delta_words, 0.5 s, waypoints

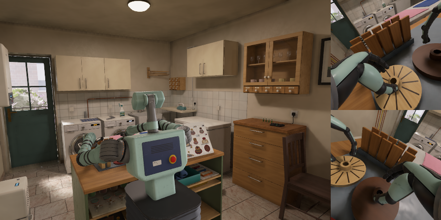R -418 529 1642, -30 91 -28, -68 0 73, 44, tips 12 11 105, 18 67 106, 4 68 105. L -543 539 1568, 36 91 19, 47 0 -88, 42, tips 12 -12 104, 18 -66 105, 3 -67 105. Base. Camera 1474, 0 12 99, 100 1 0

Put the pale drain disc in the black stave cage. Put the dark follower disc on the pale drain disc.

R right 1 open 1t500500500i500500500m500500500 L right 1 down 1 away 1 open 1t500500500i500500500m500500500
